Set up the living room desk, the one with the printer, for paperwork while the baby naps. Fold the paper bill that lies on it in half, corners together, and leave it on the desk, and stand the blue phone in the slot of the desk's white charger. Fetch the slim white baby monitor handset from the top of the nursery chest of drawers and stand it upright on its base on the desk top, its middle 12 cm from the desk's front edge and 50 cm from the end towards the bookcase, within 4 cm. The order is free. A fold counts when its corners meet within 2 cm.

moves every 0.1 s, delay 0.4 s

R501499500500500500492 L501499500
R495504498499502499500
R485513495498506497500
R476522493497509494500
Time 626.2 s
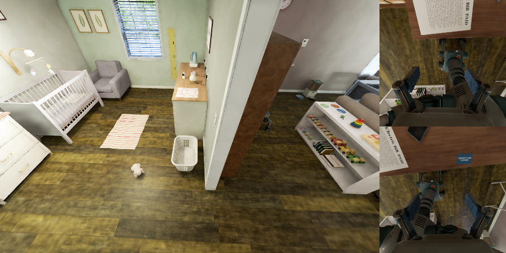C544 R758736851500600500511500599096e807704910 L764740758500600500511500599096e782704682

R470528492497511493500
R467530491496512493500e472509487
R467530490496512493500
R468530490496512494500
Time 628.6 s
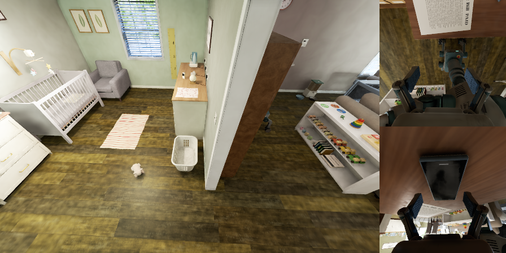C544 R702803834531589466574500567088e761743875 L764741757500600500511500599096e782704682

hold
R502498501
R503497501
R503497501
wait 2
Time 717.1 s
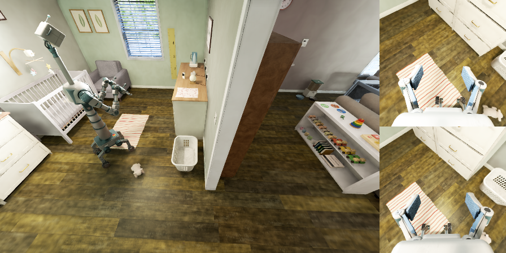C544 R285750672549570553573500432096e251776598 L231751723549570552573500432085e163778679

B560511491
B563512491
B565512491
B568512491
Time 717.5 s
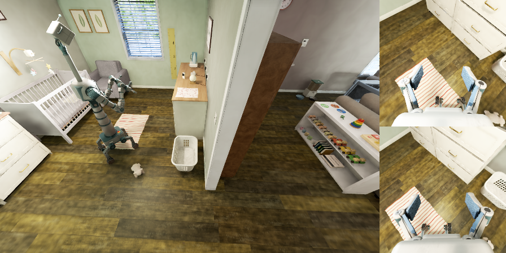C544 R298750687550569552572500430096e263776615 L245751740550570551571500430085e177778698

B569513490
B571513490
B572513490
B573513490
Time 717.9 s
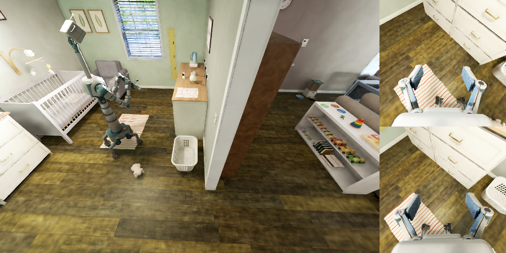C544 R318750709551570550570500428096e279776636 L266751763552570550569500428085e194778721

B573513489
B574513489
B574514490
B573514490
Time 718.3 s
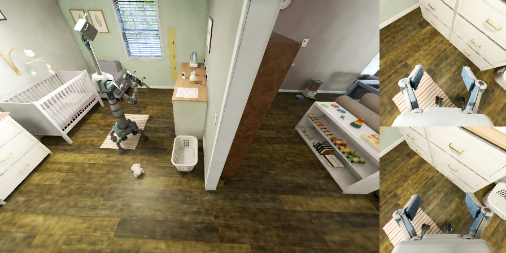C544 R338750731553570549567500426096e297776659 L288751787553570548567500426085e215778746

B573513489
B572513490
B570513490
B569512490
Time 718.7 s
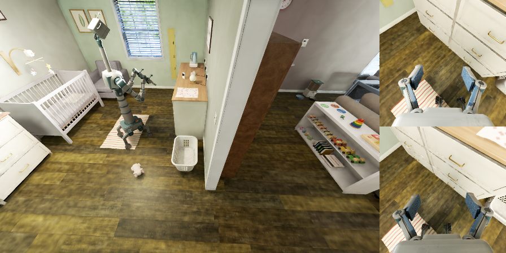C544 R360750753554570547565500424096e317776682 L312751810555570546565500424085e238778772

B567512490
B565512491
B562511491
B560511492
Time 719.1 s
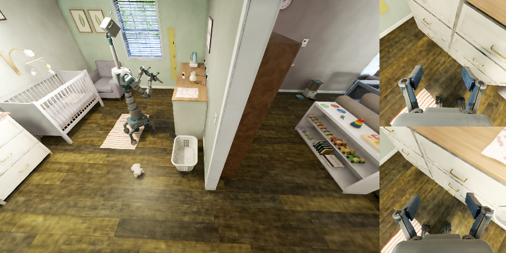C544 R382750774556570545563500422096e337776704 L336751833556570544562500422085e260778797

B557511492
B554510492
B550509493
B547509494
